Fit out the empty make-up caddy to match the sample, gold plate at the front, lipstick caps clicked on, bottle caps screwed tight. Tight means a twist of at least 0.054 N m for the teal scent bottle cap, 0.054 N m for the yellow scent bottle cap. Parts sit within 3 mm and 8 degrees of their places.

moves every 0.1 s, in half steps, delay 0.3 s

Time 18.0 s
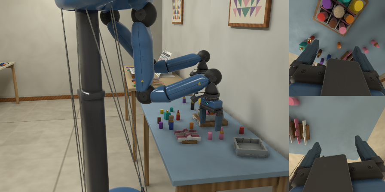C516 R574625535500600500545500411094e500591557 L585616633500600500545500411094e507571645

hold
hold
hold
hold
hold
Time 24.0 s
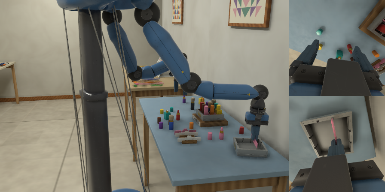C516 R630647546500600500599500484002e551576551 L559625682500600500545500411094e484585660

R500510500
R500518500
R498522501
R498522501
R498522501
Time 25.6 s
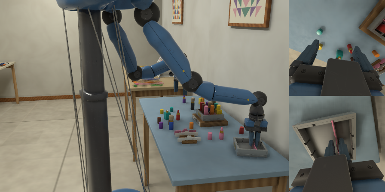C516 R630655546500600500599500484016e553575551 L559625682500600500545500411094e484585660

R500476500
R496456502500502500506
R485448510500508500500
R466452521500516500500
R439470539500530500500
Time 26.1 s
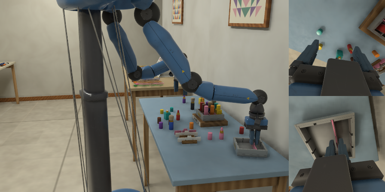C516 R630652546500600500599500484012e552575551 L559625682500600500545500411094e484585660

R413490555501544502500
R399500567501550502500
R394502569501554502500
R390502571501556502500
R390502571501556502500
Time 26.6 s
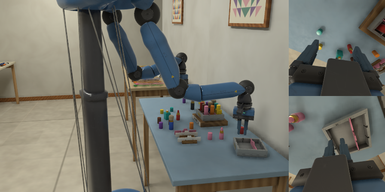C516 R617643554500600500593500462018e537583554 L559625682500600500545500411094e484585660

R392502570500556500500
R392502570501556502500
R390502571501554502500
R392502570501554502500
R396506566501554502500
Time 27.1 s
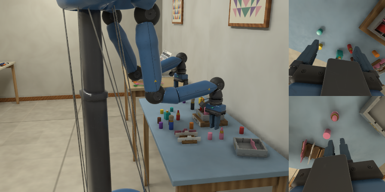C516 R585643575501600499558499418018e510590556 L559625682500600500545500411094e484585660

R405512561503550501500
R429524546503536501500
R454532529501522502500
R477524516501512502500
L500500500
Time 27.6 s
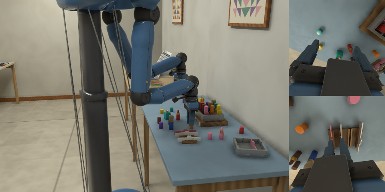C516 R558645593501600500514500401018e493590548 L559625682500600500545500411094e484585660

hold
hold
R500510500
R500524500
R500530500
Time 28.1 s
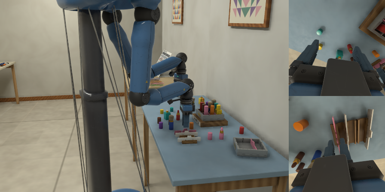C516 R554648596500600500506500400018e492590546 L559625682500600500545500411094e484585660

R500530500500500500482
R500522500
R500512500
hold
R500500500
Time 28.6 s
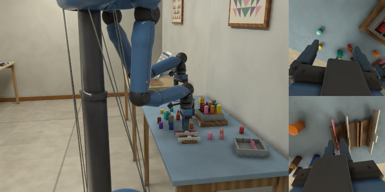C516 R554655596499600500506500400018e492590546 L559625682500600500545500411094e484585660

hold
hold
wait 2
R500478500
R500454500
R505430496500496500500
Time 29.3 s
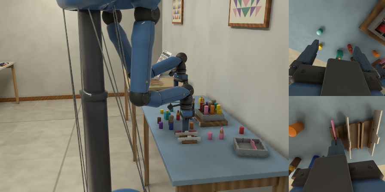C516 R554656596500600500506500400002e492590546 L559625682500600500545500411094e484585660

R516416488500490500500
R540424472500478500500
R562442454500464500500
R584468439498452501500
R596490431497444499500
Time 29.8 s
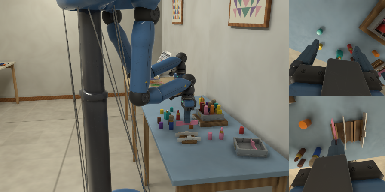C516 R556642594500600500510500400002e492590547 L559625682500600500545500411094e484585660

R600500427497442499500
R600500427499442498500
R600500427499442498500
R599500425499442498500
R599502425497442499500
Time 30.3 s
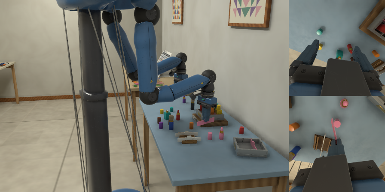C516 R581634576499600501557501418002e503591555 L559625682500600500545500411094e484585660

R600508427497442499500
R597530431499444498500
R587552436499448498500
R563554452499462498500
R539542470499476498500
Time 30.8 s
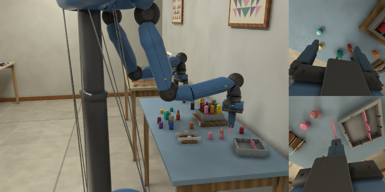C516 R608636557499600500591501459002e526587555 L559625682500600500545500411094e484585660

R518522487499488498500
R505506496499496498500
hold
hold
R500506500
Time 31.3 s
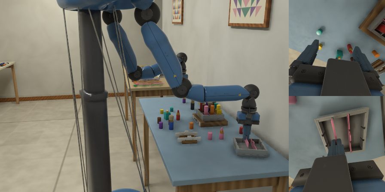C516 R620646548500600500599501484002e541582552 L559625682500600500545500411094e484585660

R500512500
R500518500
R500522500
R500524500
R498524501
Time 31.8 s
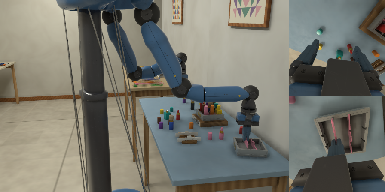C516 R620648547500600500599500484002e541582552 L559625682500600500545500411094e484585660

R500518500
R500512500
R500506500
hold
hold
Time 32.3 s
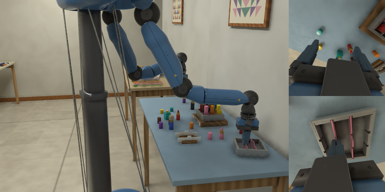C516 R620654548500600500599500484002e542581552 L559625682500600500545500411094e484585660

R498502501500500500514
R498502501500500500510
hold
hold
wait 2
R500488500
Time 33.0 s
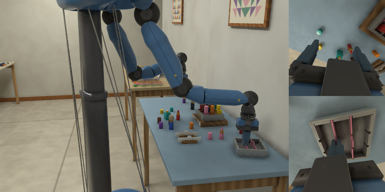C516 R620654548500600500599500484008e542581552 L559625682500600500545500411094e484585660

R499468498
R494454501502504499506
R481448507500510500500
R459460516500524500500
R431482527500542500500
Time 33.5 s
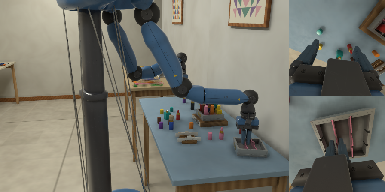C516 R620653548500600500599500484012e541582552 L559625682500600500545500411094e484585660

R408496536501556502500
R393500541501562502500
R387500541500566500500
R387502541500568500500
R387502541501568502500
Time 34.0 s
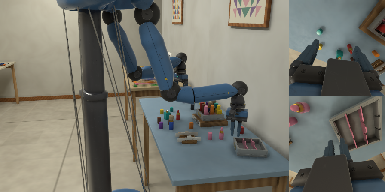C516 R609643552500600500592500460018e526587554 L559625682500600500545500411094e484585660

R387502541501568502500
R390504540501566502500
R398508538501562502500
R416516532503550501500
R443528521502534499500
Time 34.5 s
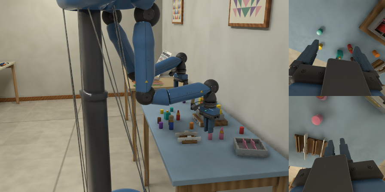C516 R575643564500600499545499411018e496590553 L559625682500600500545500411094e484585660

R468526511501520502500
R487514504
hold
hold
R500498500
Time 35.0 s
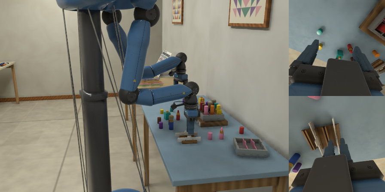C516 R556648571500600500507500400018e480588547 L559624682500600500545500411094e484585660

hold
hold
hold
hold
R500510500
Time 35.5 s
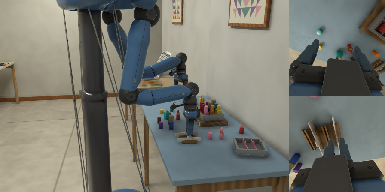C516 R556648571500600500506500400018e480588547 L559625682500600500545500411094e484585660

R500522500
R500530500
R500532500499500498482
R500522500
R498512501
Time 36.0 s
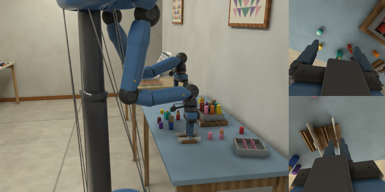C516 R556652571500600500506500400018e480588547 L559625682500600500545500411094e484585660

R500504500
hold
hold
hold
hold
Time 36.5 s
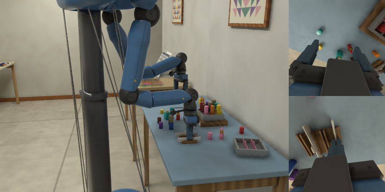C516 R556656572500600500506500400003e480588547 L559625682500600500545500411094e484585660

hold
R500480500
R500458500
R504438498
R513426494500502500500
R537440484501504502500
R561466475501506502500
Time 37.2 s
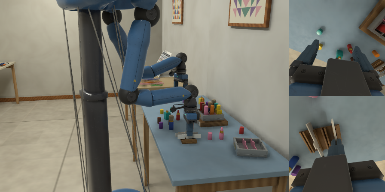C516 R556650571500600500506500400002e480588547 L559625682500600500545500411094e484585660

R585486464498508501500
R599496457497510499500
R605498456500510500500
R605498456500510500500
R604500454499510498500
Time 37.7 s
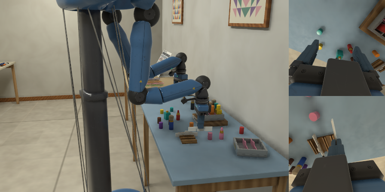C516 R571639565500600500501500400002e491590552 L559625682500600500545500411094e484585660

R604500454499510498500
R605498456499510498500
R605498456499508498500
R599504457499508498500
R588510462499508498500
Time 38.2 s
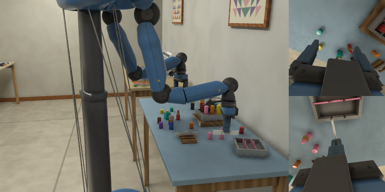C516 R600639552499600501491501400002e518589554 L559625682500600500545500411094e484585660

R565520473499506498500
R539526483499504498500
R517518494
hold
hold
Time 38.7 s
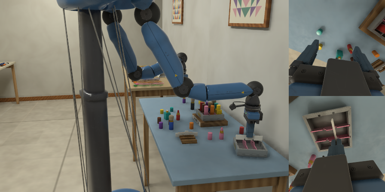C516 R623642542500600500485500401002e542581550 L559625682500600500545500411094e484585660

R498500501
hold
hold
hold
R500502500
hold
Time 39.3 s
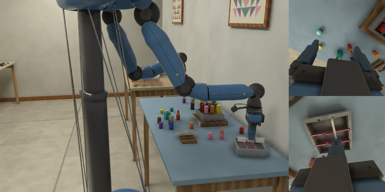C516 R624644542500600500484500401002e545580550 L559625682500600500545500411094e484585660

hold
hold
R502504499
R502510499
R500516500
R498520501
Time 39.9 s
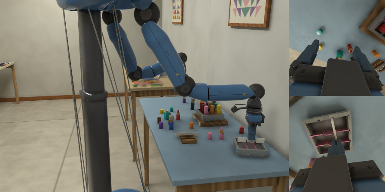C516 R624644542500600500484500401002e545580550 L559625682500600500545500411094e484585660

R498522501
R500522500
R500522500
R500522500
R500518500
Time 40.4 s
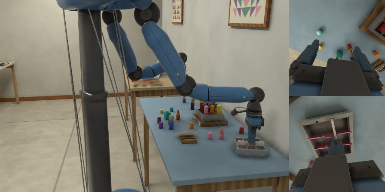C516 R624649542500600500484500401002e545579550 L559625682500600500545500411094e484585660

R499512498
hold
hold
hold
R500502500500500500514
